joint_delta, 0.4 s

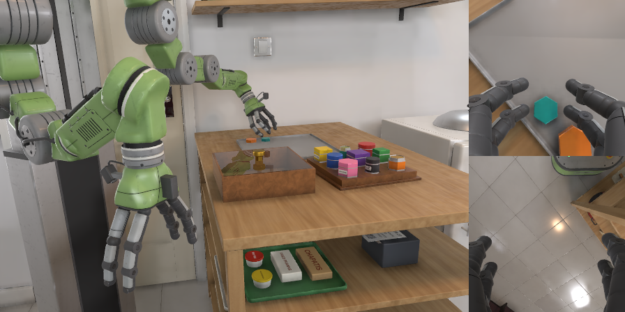R joints 11 -24 75 64 115 153 14, 451 -266 927, 0 0 -100, -1 100 0, 126, tips 18 -74 147, 18 74 147, -18 74 147, -18 -74 147. L joints 96 39 36 10 71 -112 24, 166 758 900, 57 -6 -82, -10 -99 0, 43, tips 18 29 146, 18 -30 147, -18 -30 147, -18 30 147. Torso joints 729. Base. Camera 830 -648 1226, -49 83 -27, 87 50 -4

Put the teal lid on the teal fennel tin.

L498519447509483534474500t500500500i500500500m500500500r500500500 B500500500
